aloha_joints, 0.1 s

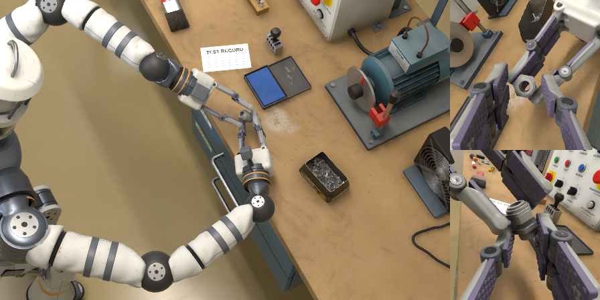R joints 100 44 117 58 152 57 -99, 635 -172 76, 39 91 -10, 89 -35 30, 23. L joints 143 5 66 76 -110 -20 23, 618 -151 105, 63 -64 -44, -77 -43 -47, 36. Torso joints 326. Camera 194 -847 1601, 21 38 -90, 89 -46 1
[2.489, 0.089, 1.152, 1.327, -1.916, -0.351, 0.404, 0.30, 1.753, 0.768, 2.034, 1.014, 2.650, 1.001, -1.720, 0.19, 0.326]

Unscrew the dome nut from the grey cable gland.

[2.540, -0.036, 1.175, 1.135, -1.455, -0.614, -0.063, 0.30, 1.753, 0.769, 2.030, 1.013, 2.647, 1.003, -1.718, 0.00, 0.327]
